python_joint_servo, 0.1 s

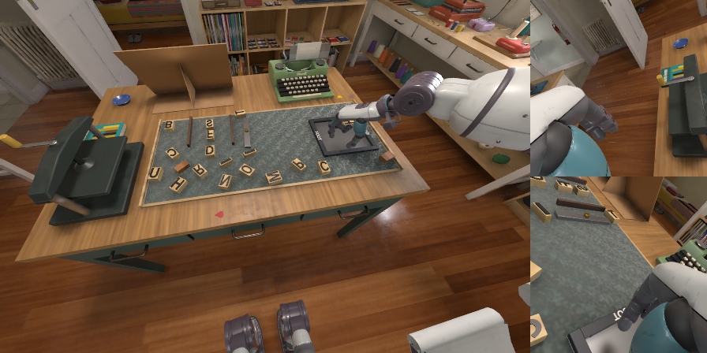R joints 103 85 -87 118 79 -41 4, 622 -402 83, 0 -1 -100, 86 51 -1, 34, tips 21 21 153, 21 95 155, 9 55 93. L joints 146 115 -75 137 82 -99 44, 370 563 395, 0 0 -100, -88 -48 0, 119, tips 22 14 152, 30 -130 154, 6 -130 154. Torso joints 386. Base. Camera 220 -16 563, 53 -12 -84, -23 -97 0
right.servo_j([1.801, 1.484, -1.523, 2.052, 1.378, -0.716, 0.073])
right.gripper.move(0.034)
right.move_thumb(0.021, 0.021, 0.153)
right.move_index(0.021, 0.095, 0.155)
right.move_middle(0.009, 0.055, 0.093)
left.servo_j([2.547, 2.012, -1.301, 2.388, 1.436, -1.727, 0.768])
left.gripper.move(0.119)
left.move_thumb(0.022, 0.014, 0.152)
left.move_index(0.030, -0.130, 0.154)
left.move_middle(0.006, -0.130, 0.154)
torso.move(0.386)
base.move(0.000, 0.000, 0.000)

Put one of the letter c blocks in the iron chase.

right.servo_j([1.770, 1.508, -1.522, 2.202, 1.051, -0.773, 0.557])
right.gripper.move(0.033)
